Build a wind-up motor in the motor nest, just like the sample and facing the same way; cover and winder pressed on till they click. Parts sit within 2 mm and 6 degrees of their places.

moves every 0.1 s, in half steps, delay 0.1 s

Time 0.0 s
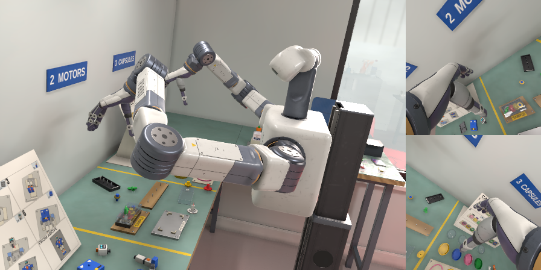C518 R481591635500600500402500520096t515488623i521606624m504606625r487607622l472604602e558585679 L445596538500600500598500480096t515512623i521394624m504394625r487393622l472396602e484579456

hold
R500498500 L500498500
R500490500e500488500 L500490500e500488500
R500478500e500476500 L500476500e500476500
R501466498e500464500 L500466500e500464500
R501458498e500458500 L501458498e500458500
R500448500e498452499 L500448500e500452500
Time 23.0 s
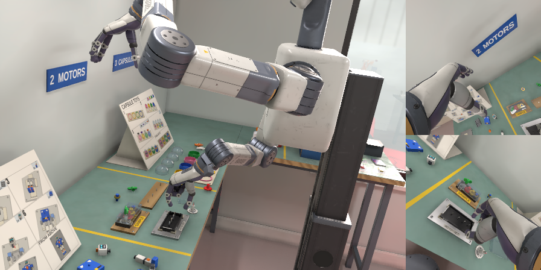C518 R501656549499600500401499511019t515523624i515571625m506543573r490540565l479539559e574625614 L445545537500600500598500480096t515512623i521394624m504394625r487393622l472396602e484528456

R546506578498480499500t500501499i500496499
R538514565498484499500t500506499i501490498m500500499r500500499l500500499
R528524543500490500500t500502499i500497499m500500501r499500500l501500500
R514534520t501507499i501494499m500500499r500500498l500500499
R503532505t500498501i499505501m500500501r500500501l500500501
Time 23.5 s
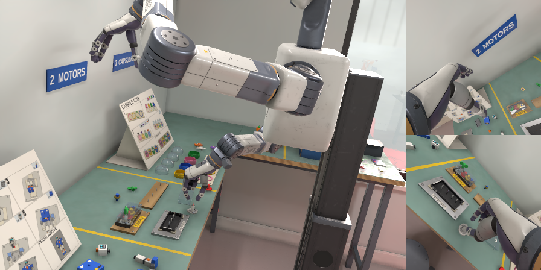C518 R512660568499600500400499495008t515530623i516562624m506543574r490540565l479539559e586617638 L445545538500600500598500480096t515512623i521394624m504394625r487393622l472396602e484528456

R498518499
Rr500500501
hold
hold
R502510501
R503518503501498498500
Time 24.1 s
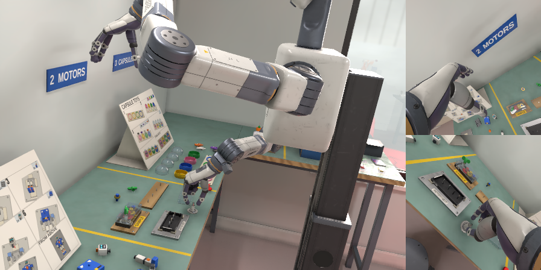C518 R512663568500600500400500495012t515528624i515566625m506544575r490540566l479539560e586617638 L445545538500600500598500480096t515512623i521394624m504394625r487393622l472396602e484528456

R503522503
R500516503
R502510501
hold
hold
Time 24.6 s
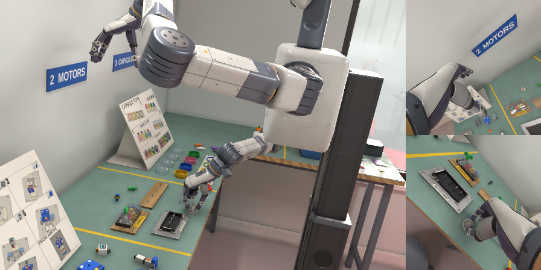C518 R513667569500600501400500494012t515528624i515566625m506544575r490540566l479539560e587617638 L445545538500600500598500480096t515512623i521394624m504394625r487393622l472396602e484528456

Rt500506500i500495500
hold
Rt500506500i501495500
Rt500505500i501495500
Rt500505500i501495500
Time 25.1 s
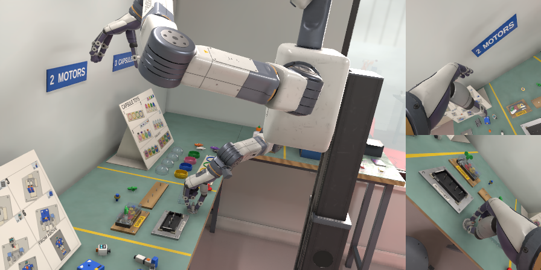C518 R513667569500600501400500494003t515534625i516560625m506543574r490540566l479539560e587617638 L445545538500600500598500480096t515512623i521394624m504394625r487393622l472396602e484528456

Rt500503500
Rt500504498i500496498m500500499r500500499l500500499
Rt501508497i501493497m500500497r500500497l501500497
hold
Rt501508498i501493498m500500497r500500497l501500497
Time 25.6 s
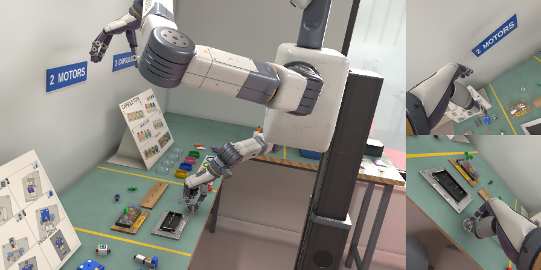C518 R513667569500600501400500494000t515536624i516558625m506544573r490540564l479539558e587617638 L445545538500600500598500480096t515512623i521394624m504394625r487393622l472396602e484528456

Rm500500497r500500497
Rm500500497r500500497l500500498
Rm500500497r500500497l500500498
R498496499
R498474499500502500500m500500497r500501498l500501498e490498505
